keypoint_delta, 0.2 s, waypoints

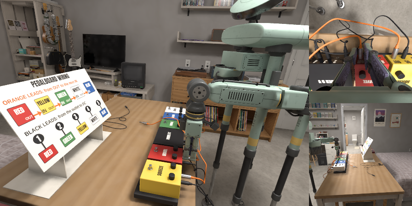R 150 384 544, 0 100 0, -19 0 -98, 18. Base. Camera 1216, 2 33 94, 100 -5 0

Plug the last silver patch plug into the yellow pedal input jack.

R503470500500500502499500503
